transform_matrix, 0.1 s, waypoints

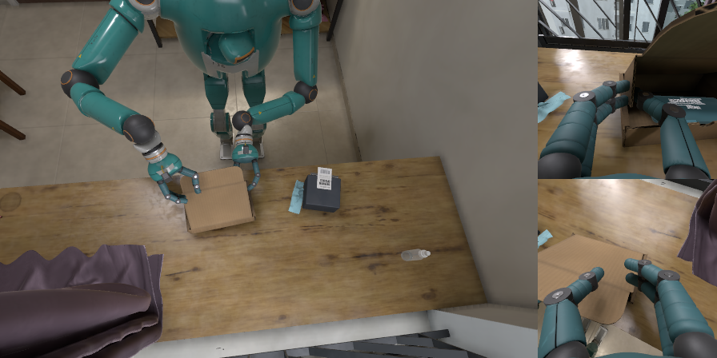R 627 -163 551, 56 29 -78, 46 -89 0, 29, tips 0 -42 146, 12 4 146, -12 4 147. L 584 28 461, 98 1 -22, 1 -100 0, 0, tips 0 11 146, 12 -3 144, -12 -4 143. Base. Camera 866 31 1354, -32 7 -94, 9 99 5
right matrix: 0.690 0.463 0.556 0.627 0.360 -0.886 0.292 -0.163 0.628 -0.002 -0.778 0.551; gripper: 0.029; thumb: 0.000 -0.042 0.146; index: 0.012 0.004 0.146; middle: -0.012 0.004 0.147
left matrix: 0.220 0.014 0.975 0.584 0.006 -1.000 0.013 0.028 0.975 0.003 -0.220 0.461; gripper: 0.000; thumb: 0.000 0.011 0.146; index: 0.012 -0.003 0.144; middle: -0.012 -0.004 0.143
base: 0.000 0.000 0.000

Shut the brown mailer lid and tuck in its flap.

right matrix: 0.705 0.502 0.501 0.633 0.406 -0.865 0.295 -0.122 0.581 -0.004 -0.814 0.540; gripper: 0.024; thumb: 0.000 -0.037 0.146; index: 0.012 0.004 0.145
left matrix: 0.242 0.016 0.970 0.584 0.003 -1.000 0.015 0.028 0.970 -0.001 -0.242 0.458; thumb: 0.000 -0.004 0.139; index: 0.012 0.006 0.140; middle: -0.012 0.001 0.141
